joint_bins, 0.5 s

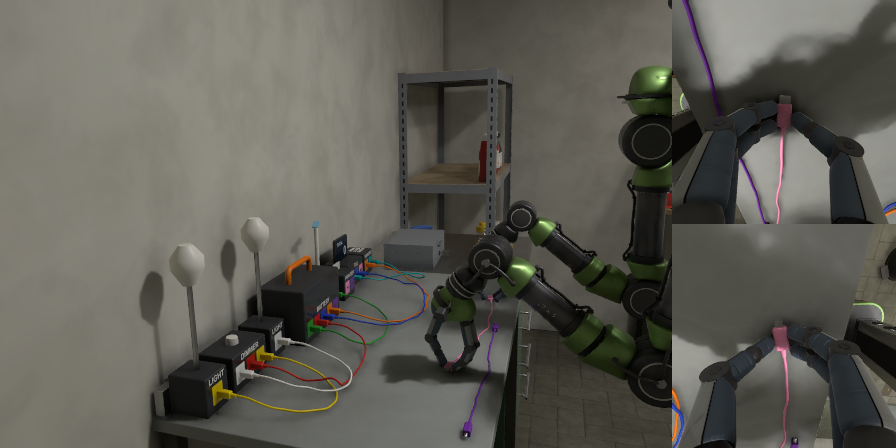R joints 7 -8 137 2 -89 169, 424 -270 17, 1 -9 -100, -100 -5 0, 15, tips 0 -19 145, 12 12 147, -12 14 146. L joints -10 4 125 2 -88 169, 503 156 18, 4 9 -100, 94 -34 1, 14, tips 0 16 146, 12 -15 147, -12 -15 146. Torso joints 565. Base. Camera 430 1237 526, 26 -94 -20, -96 -26 -4

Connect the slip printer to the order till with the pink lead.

127 132 133 133 118 123 26 128 128 128 128 130 128 128 126 128 127 131 133 134 120 122 0 128 98 109 128 152 115 128 153 116 128 128 128 128
